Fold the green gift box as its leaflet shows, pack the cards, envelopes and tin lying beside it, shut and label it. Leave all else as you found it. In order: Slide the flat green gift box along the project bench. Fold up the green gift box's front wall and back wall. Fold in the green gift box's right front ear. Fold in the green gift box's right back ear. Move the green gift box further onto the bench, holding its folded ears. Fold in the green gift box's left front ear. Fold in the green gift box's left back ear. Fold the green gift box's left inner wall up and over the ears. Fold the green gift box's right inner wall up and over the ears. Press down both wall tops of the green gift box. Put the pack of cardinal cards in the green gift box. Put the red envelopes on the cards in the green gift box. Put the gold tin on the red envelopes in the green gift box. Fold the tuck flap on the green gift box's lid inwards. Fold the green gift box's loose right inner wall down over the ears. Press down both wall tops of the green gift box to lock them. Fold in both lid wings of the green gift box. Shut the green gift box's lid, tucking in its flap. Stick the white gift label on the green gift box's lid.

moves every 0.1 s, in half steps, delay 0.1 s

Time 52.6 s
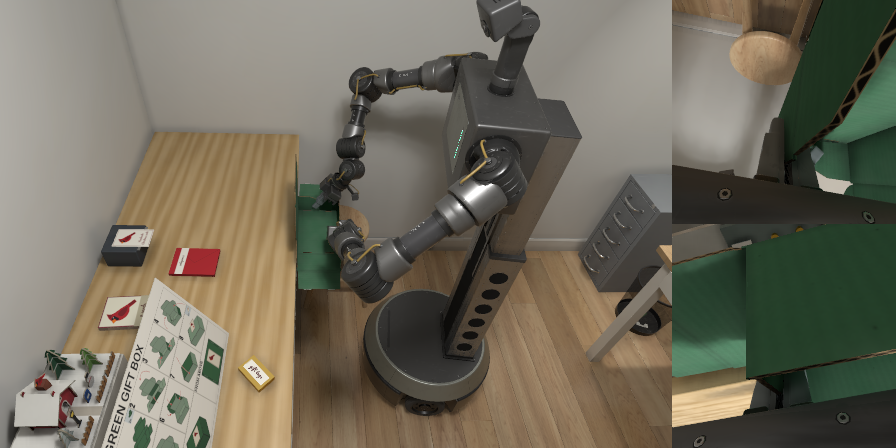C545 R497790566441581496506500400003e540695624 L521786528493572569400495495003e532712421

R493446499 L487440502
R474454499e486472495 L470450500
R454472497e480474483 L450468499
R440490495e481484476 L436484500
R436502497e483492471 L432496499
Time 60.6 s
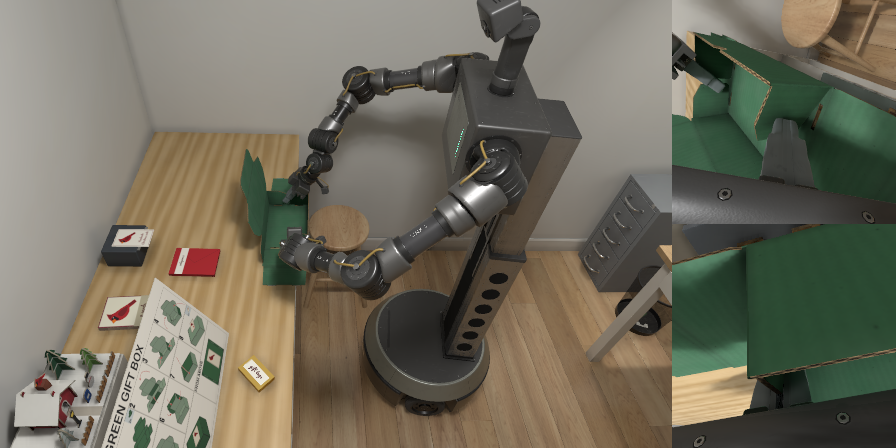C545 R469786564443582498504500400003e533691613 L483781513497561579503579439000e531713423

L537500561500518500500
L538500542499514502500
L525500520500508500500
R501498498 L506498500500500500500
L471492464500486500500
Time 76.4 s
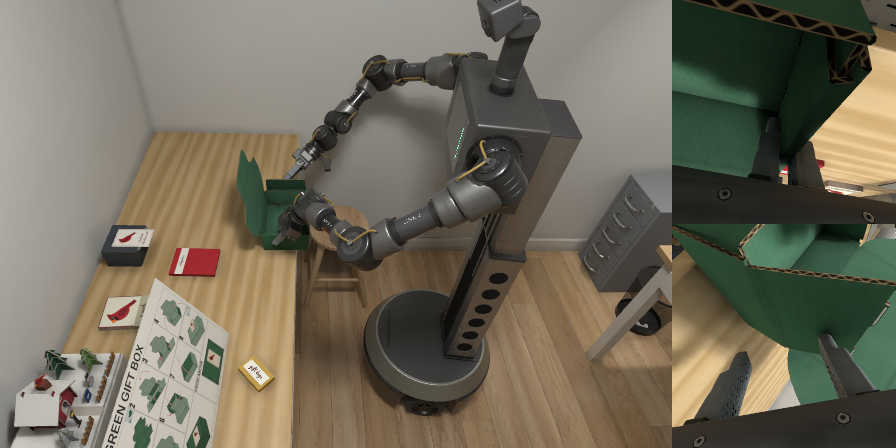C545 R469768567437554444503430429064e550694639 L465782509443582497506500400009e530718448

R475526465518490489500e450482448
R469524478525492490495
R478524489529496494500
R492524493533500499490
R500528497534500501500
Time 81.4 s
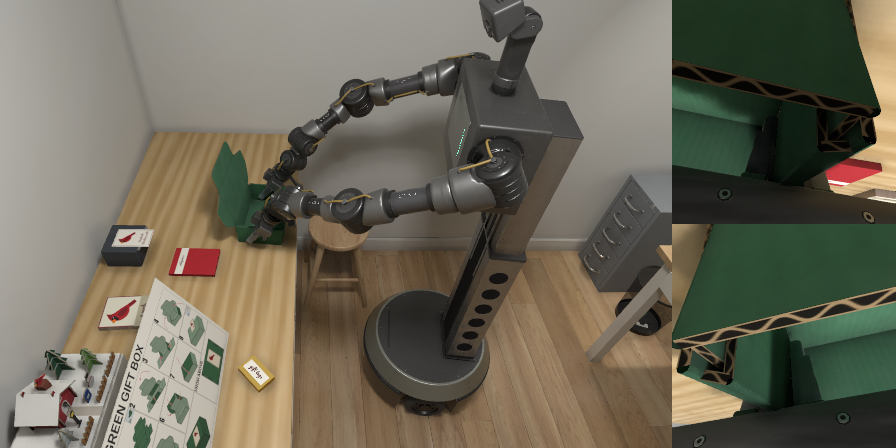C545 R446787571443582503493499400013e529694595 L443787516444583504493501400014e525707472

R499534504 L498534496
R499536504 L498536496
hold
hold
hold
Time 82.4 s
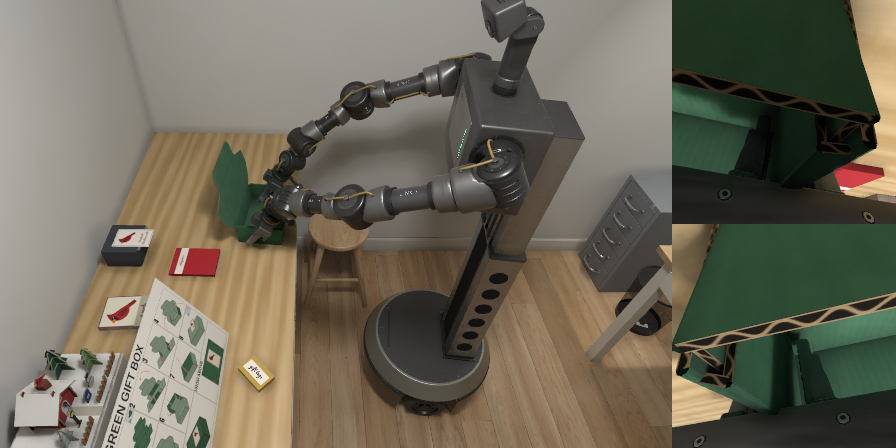C545 R447788571445584504493500400026e529694592 L443788516446584505493501400026e525706474

R494520500 L497524497
R496510499500500506504 L496512499498498509505
R496500499 L496502499
R496492499 L496494502499500507500
R496492499 L496494502
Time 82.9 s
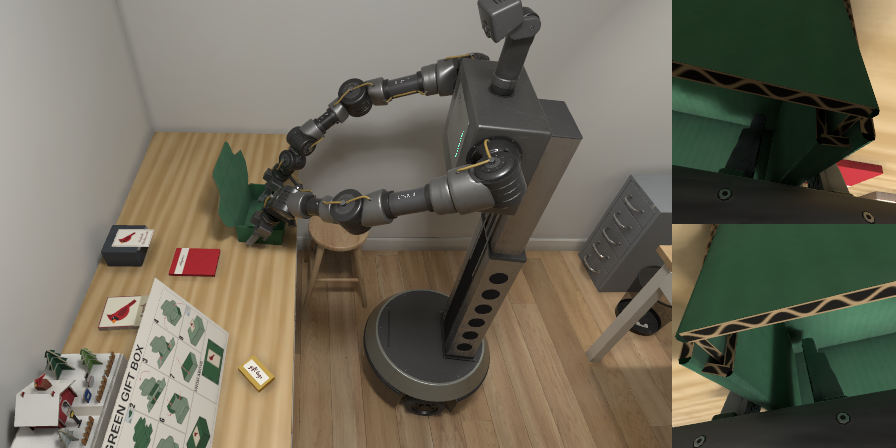C545 R446787571445583504493500400035e529692595 L443787516445583504493500400035e525708470

L499496502
hold
hold
hold
hold
hold
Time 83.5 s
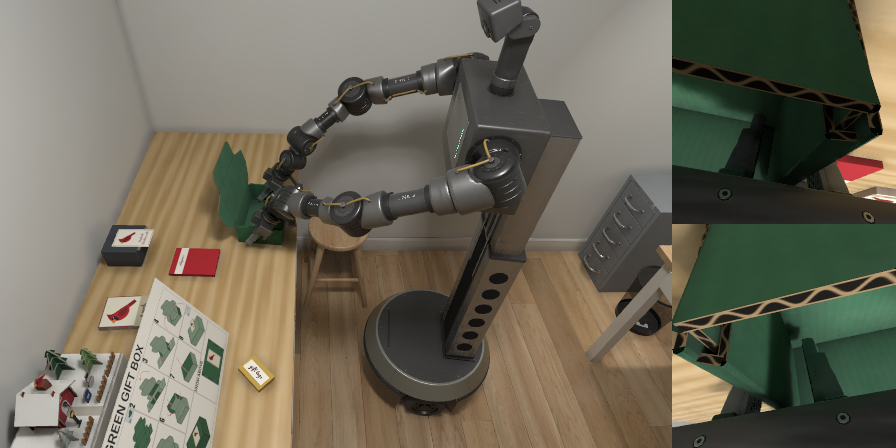C545 R446787571443582504493500400035e529692596 L442787516443582504493500400035e525708469

R501502498
R501502498
hold
hold
R508480499 L506480500
R517458499 L514458499e489492458
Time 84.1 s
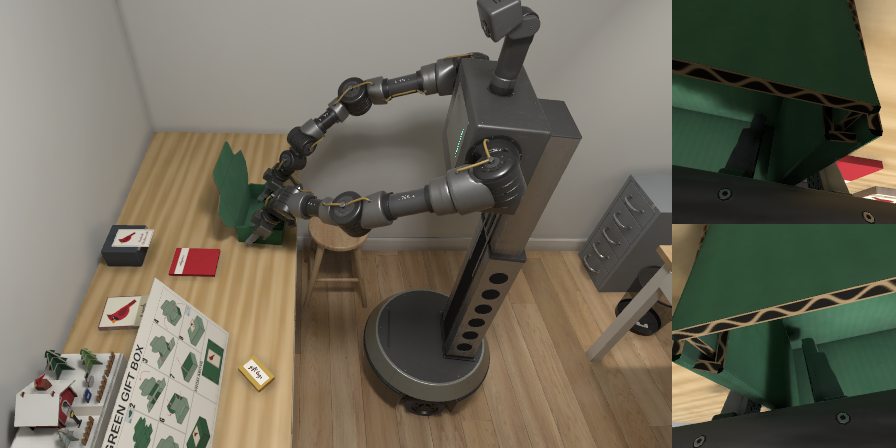C545 R447785571443582504493500400035e528691597 L443785516443582504493500400035e524708467

R527442500 L527444497e487492446
R537440498e494448546 L540440497
R540438497 L542438497
R540442497 L538442496
R525464498 L523466499
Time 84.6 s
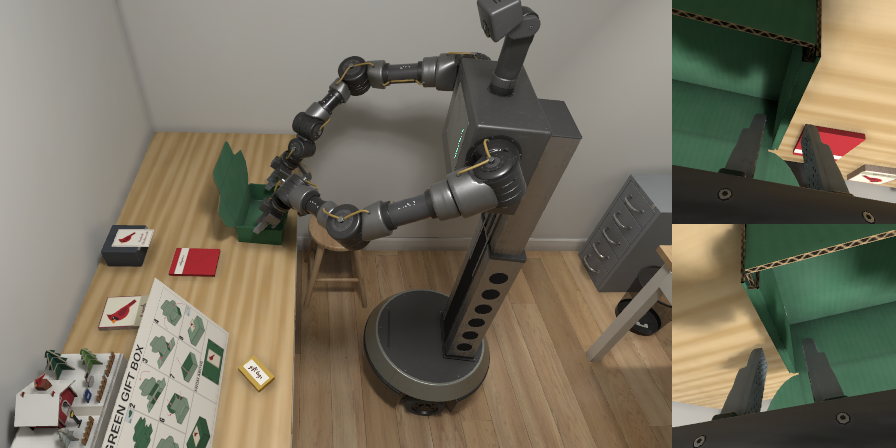C545 R455771570443582504493500400035e528680608 L451771516443582504493500400035e523707456

L507488501
hold
hold
B500500501
B500500507
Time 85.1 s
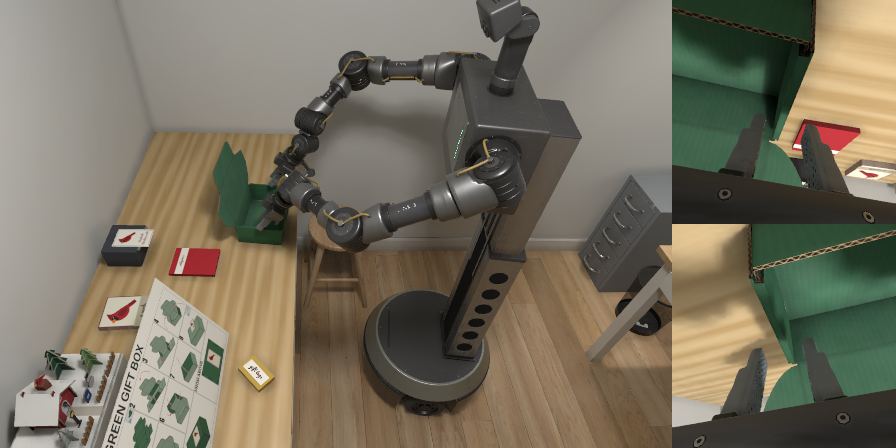C545 R457768570443582504493500400035e528677611 L453768515443582504493500400035e523708454

B500500519
R500500497 L500500497 B500500534
L500502494 B500500547
R498500493 L499502492 B500500558
B500500565
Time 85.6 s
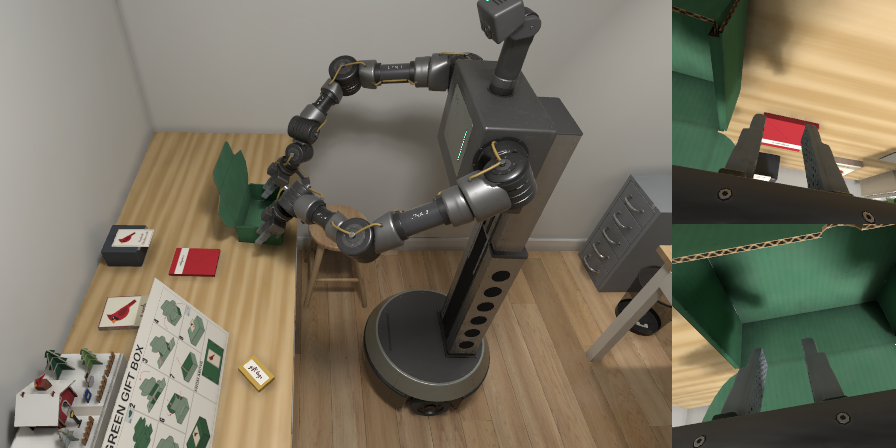C545 R451768546443582496507500400035e516677596 L455768491443582496507500400035e532708440

B500500571
R501498498 L503498500 B500500573
B500500573
B500500571
B500500564
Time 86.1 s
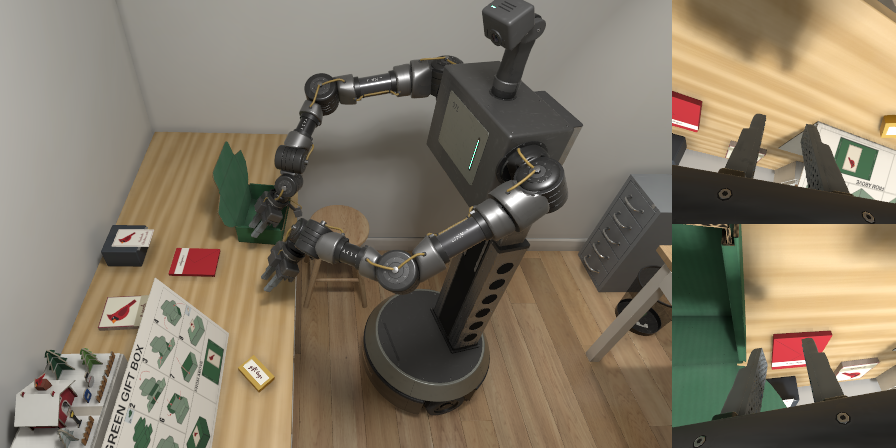C545 R449768497446582481534500406035e498677562 L468768445447582481534500406035e556708416

B500500557
R500500503 B500500546
R500500506 L499498504 B500500534
B500500520
R499500504 L497500503
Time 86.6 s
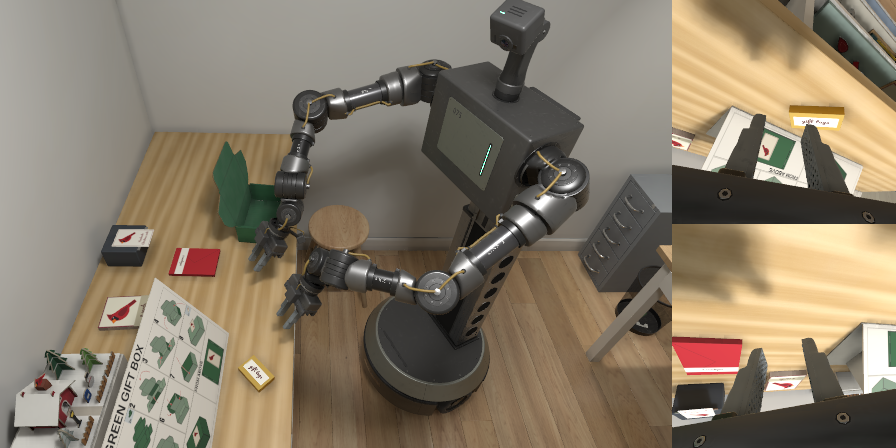C545 R454768469450582473548500412035e492677542 L481768421450582473548500412035e573708406

R498500506 L498500506
hold
hold
hold
hold
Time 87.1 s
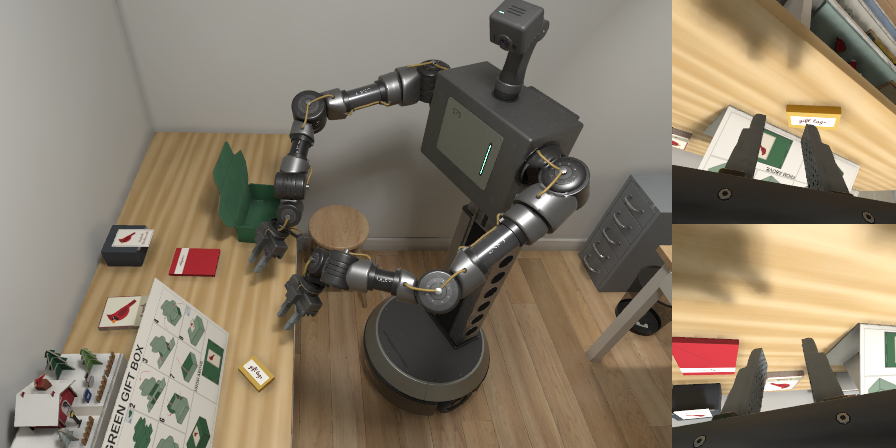C545 R454768470450582473548500412035e492677542 L480768422450582473548500412035e572708407

R515460498500474500500 L529470459501492496511
R531422498500446500500 L557440417505484491522
R540402500500434500500e479418572 L570428399506480490500e523486453
R542406497500436500500e487424563 L569432403504480490518e508456448
R532424497500450500500e493442547 L555446423502484491500e500412431
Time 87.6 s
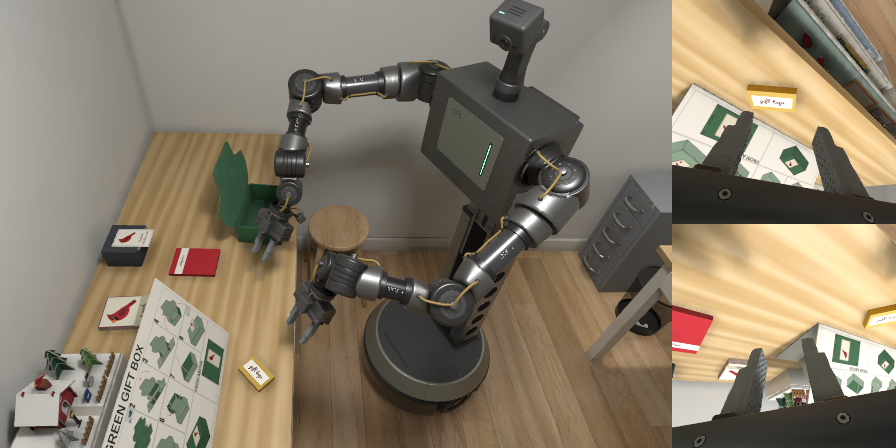C545 R461750469465582454580500440035e488662556 L494754403459586470559500419069e577704397

R523450499500464500500e498462530 L543466445504488493500e500400433
R517462499500470500500e499470523 L539476452502490491500e505414446
R516462500498472499500e500472521 L537476458502490494500e509428457
R521452503498468499500 L545470455502490494511e516426455
R531430501500454500500 L568460435505486491500e533414444
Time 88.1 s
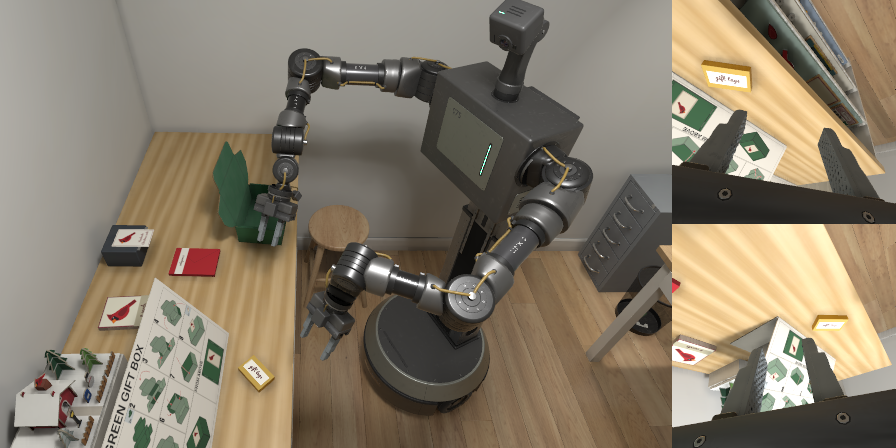C545 R467737469481582446594500467035e488653563 L505746390466589468566498425080e579682382

R538414502500442500500 L587452417505482488507e550406437
R544406501500436500500 L596448409505480488500e563406438
R544406504500434500500 L601450410505480488504e567412445
R541406504500434500500e507470501 L599450411506480487500e571420453
R542406507501434498500e516438485 L599450411506480487505e574420461
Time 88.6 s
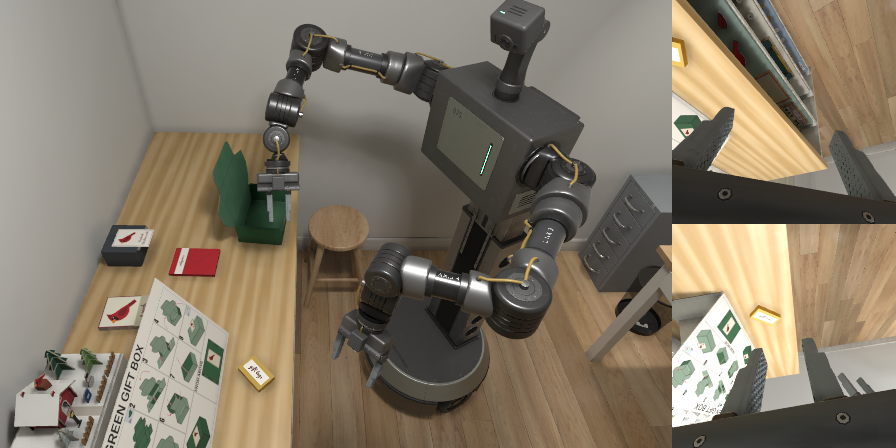C545 R478713470513582444597501524035e490639567 L530733367481593468578494438091e596658366

R540406509501436498500e523414467 L595448413505480488500e575414470
R536418508502444501500 L599452414506480490505e575416478
R521452503500468500500 L602450411506478490500e570420487
R507484501 L598450413505480488505e566436492
R499502502501498498500 L595450416505480488500e561450495
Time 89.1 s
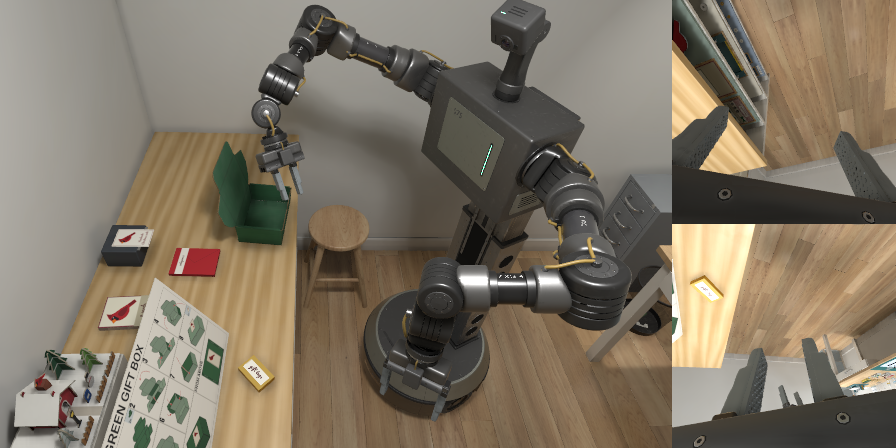C545 R485697471533582453581500559035e494625561 L557720343496596471588489453106e616637361

R496502502 L594450417505480488504e556462496
L597450414505480488500e547468498
L587456422504482490500e533472502
L550474456
L516492488
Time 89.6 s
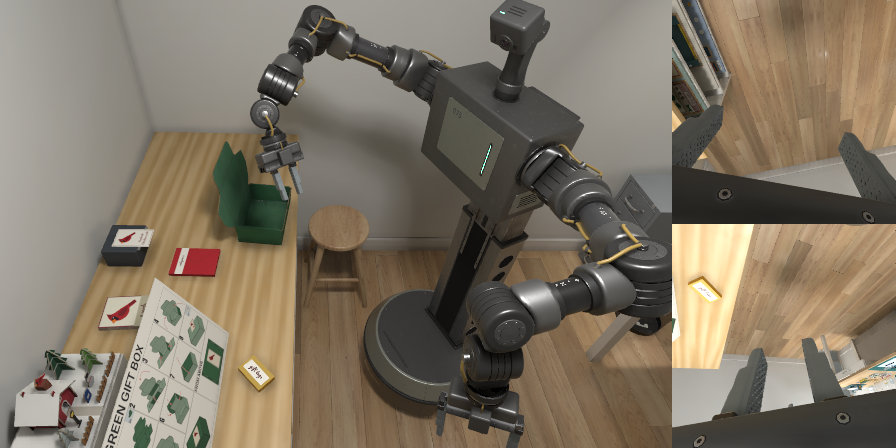C545 R485697471534582454581500559035e494625561 L578709324508597475593484466110e628629360

hold
hold
hold
hold
R504498498
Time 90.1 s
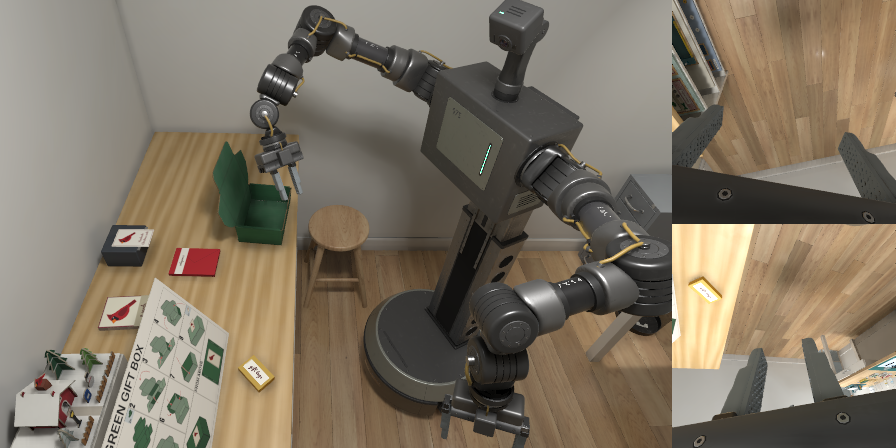C545 R484697472534582454581500559035e494625561 L578709324508596475593483466110e628629360

hold
hold
hold
B504500500
B513500500
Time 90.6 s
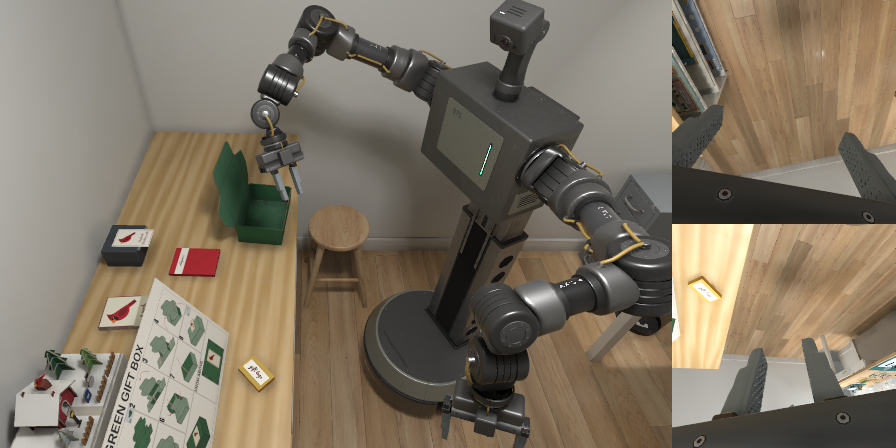C545 R485697471534582454581500559035e494625561 L578709324508596475593483466110e628629360

B525500500
B536500500
R488506495 B546500500
B553500499
B559500499
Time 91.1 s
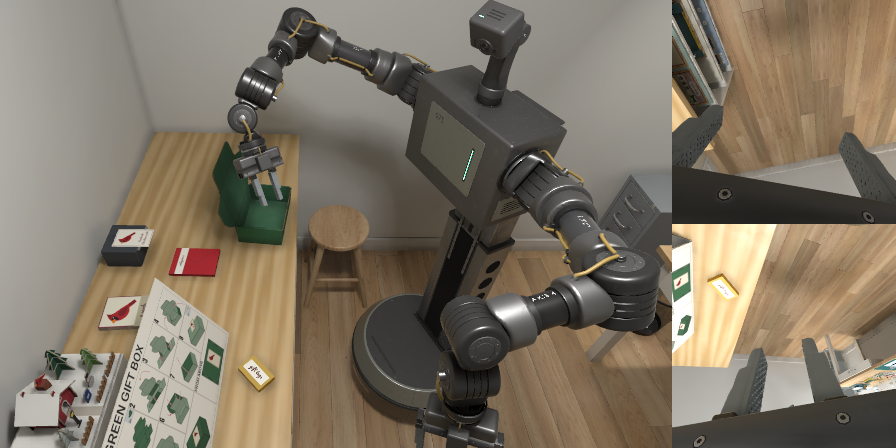C545 R466697462534582454581500559035e476625551 L560709314508596475593483466110e609629351

B561500500
B560500500
B559500500
B554500500
B547500500
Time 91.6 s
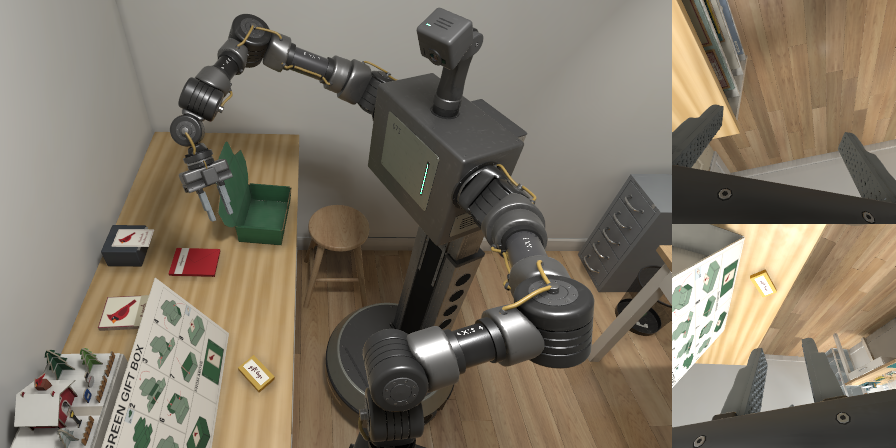C545 R437697447534582454581500559035e447625537 L530709299508596475593483466110e581629336

B539500499
B528500499
B516500500
B505500499
L507496504500500500500 B500500494
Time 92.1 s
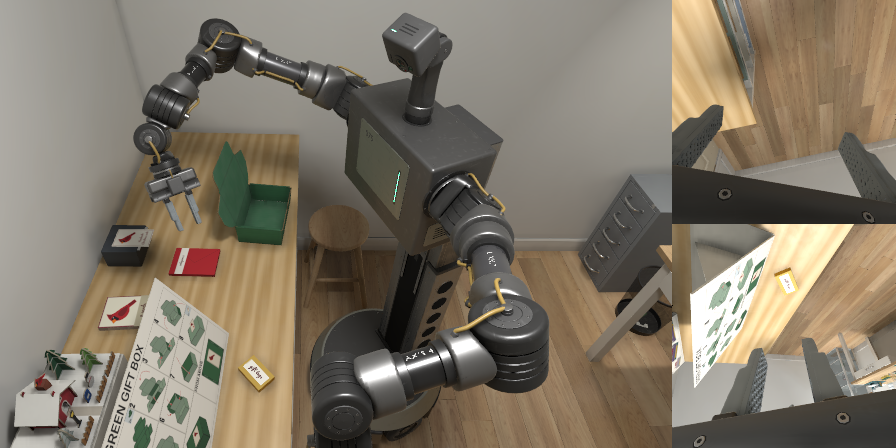C545 R425697441534582454581500559035e436625531 L518709293509596475592483466110e568629330

B499500485
B500500475
R493504502 L492500501 B500500467
R493504505 L490500502 B500500459
B500500452
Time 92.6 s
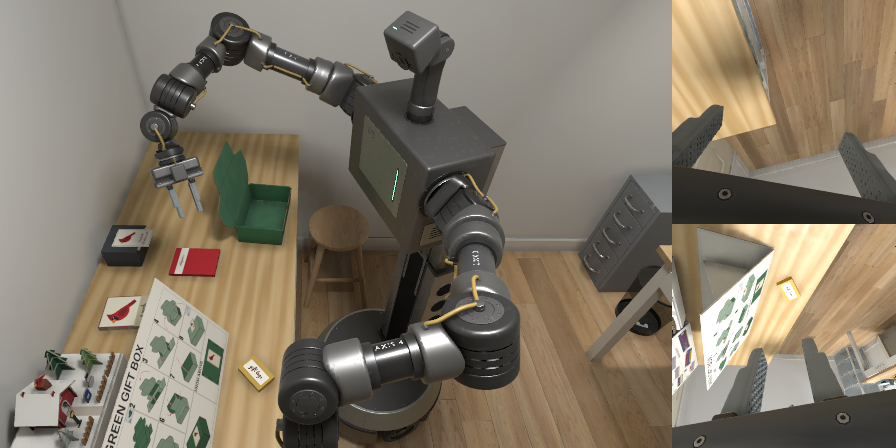C545 R422697456529582451586500551035e441625544 L500709299506596474589483457110e553629331

L502496504 B500500444
R503496503 B500500438
B500500432
L496500502 B500500428
R499502502500502500500 B500500423
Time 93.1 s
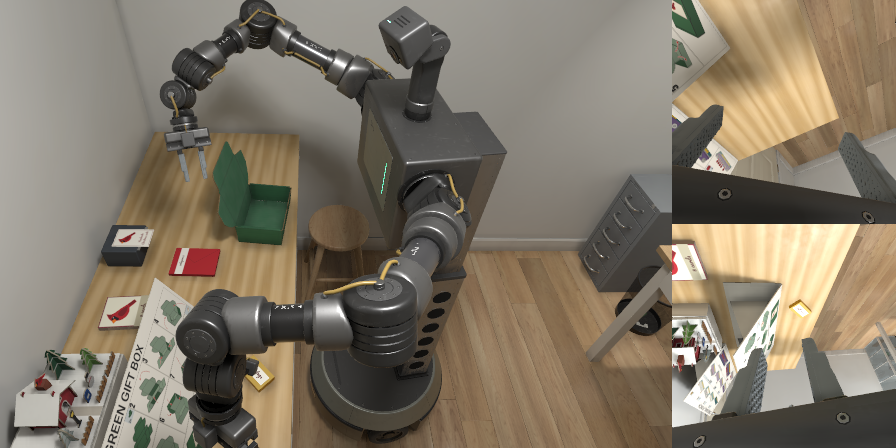C545 R420696488518582446595500532035e454625567 L463709318500596473578483439110e525629337

R500500503 B500500421
B500500419
B500500418
B500500418
B500500419
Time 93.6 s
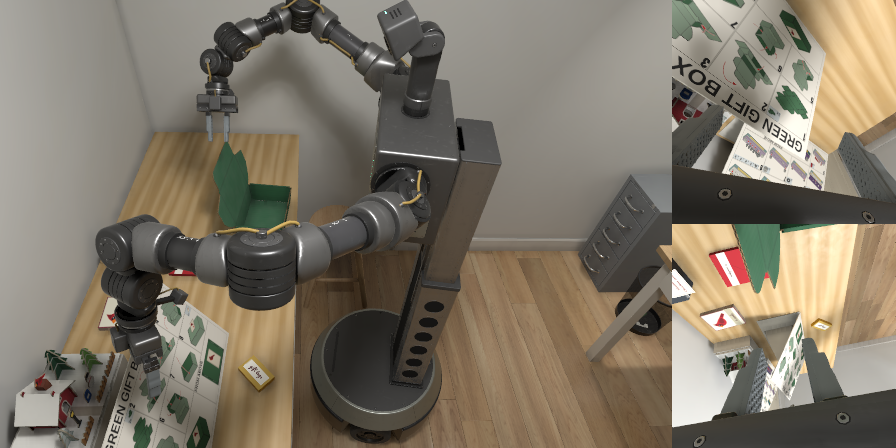C545 R429697537499582443600500498035e491625603 L414709363492596475554483417110e475629363

B500500420
R502500501 B500500424
B500500427
B500500431
B500500437
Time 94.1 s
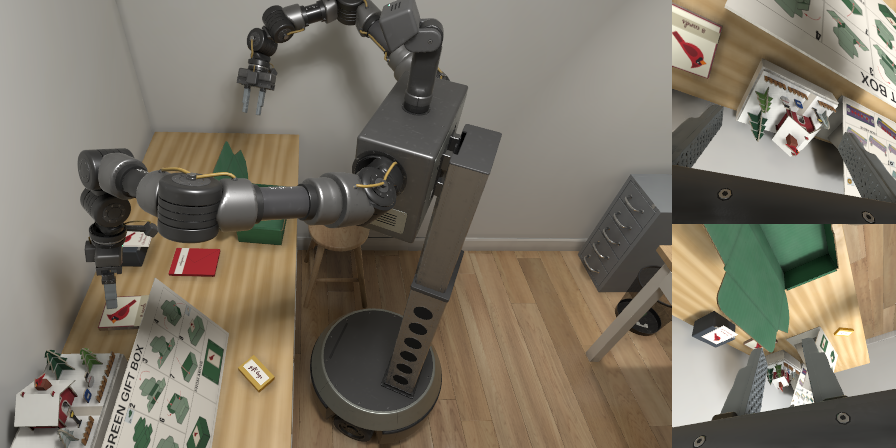C545 R447697572484582445596500472035e520625618 L387709407486596478530483406110e449629388

R500500497 B500500444
L501500496 B500500451
L501500496 B500500459
R500498497 B500500467
R500498497 B500500475
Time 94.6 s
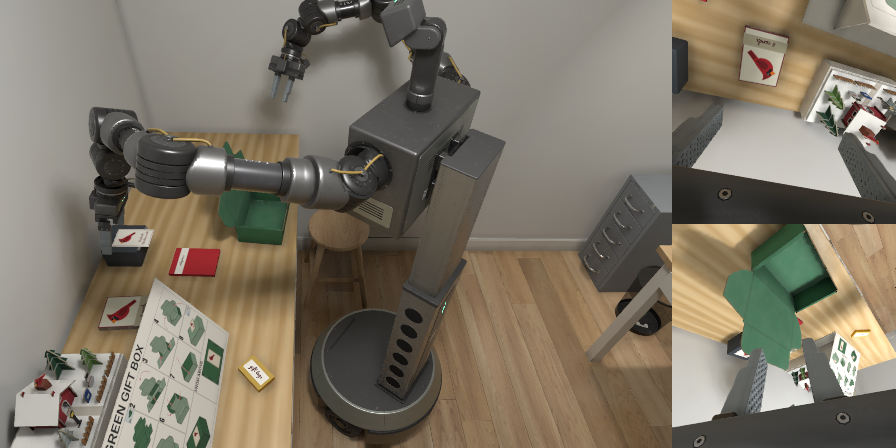C545 R465697593474582449589500454035e548625625 L376709443482596481512483402110e432629414

R500498497500498500500 L500500497 B500500484
R497500497 L500500494 B500500493
R497500497
hold
hold
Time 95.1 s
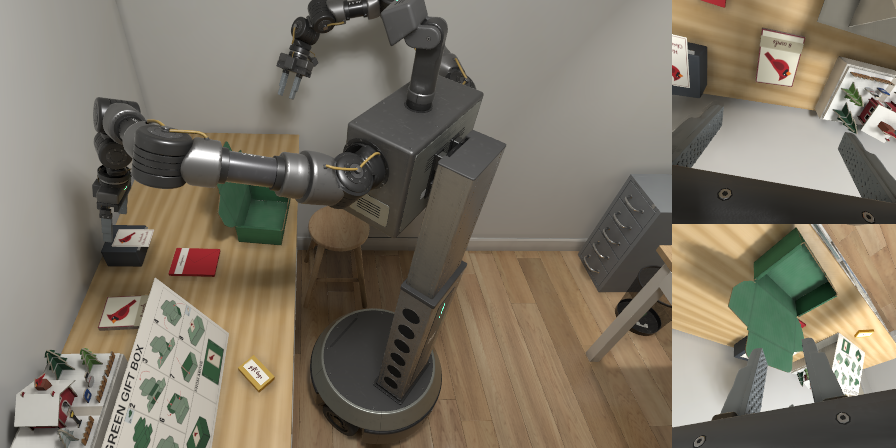C545 R469697597472582450588500452035e555625626 L374709450481596482508483402110e428629421

hold
hold
R500546500 L501556498
R498592499 L501616496
R497616497 L501646493
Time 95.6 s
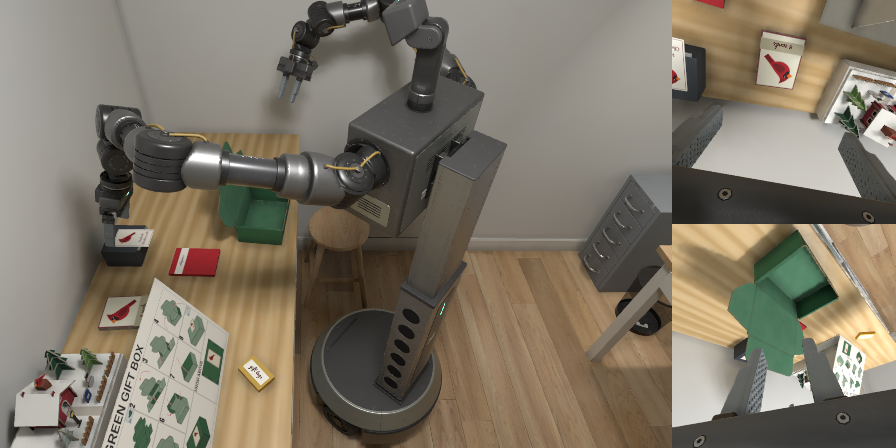C545 R470703597472582450588500452035e554627626 L375716450481596481508483402110e428632421

R494612498 L498642496500498500500e482586503
R497614497 L502640494e485598502
R501610498 L505636494e490600502
R503610497e477568499 L505636494e493598508
R500610497500498500500e473568492 L502628494
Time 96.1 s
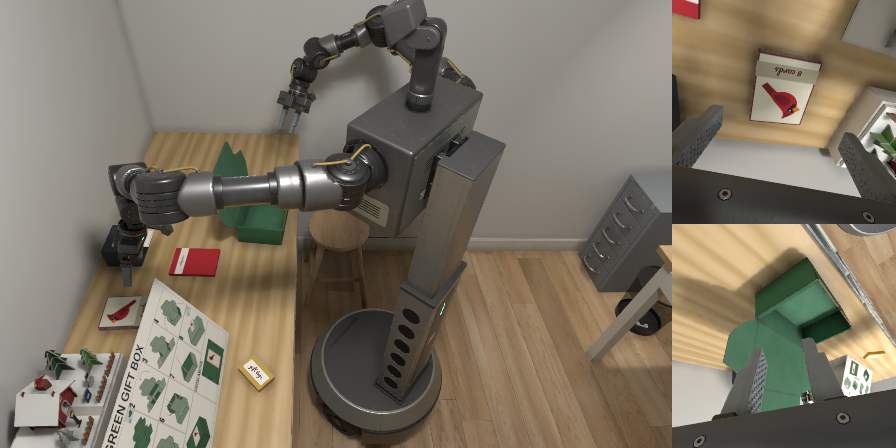C545 R469737596473582450588500452035e547649628 L375758448481596481509482402110e423661423

R496610499e472572489 L501580496
R498604499e478572489 L500528500
R501564498
hold
hold
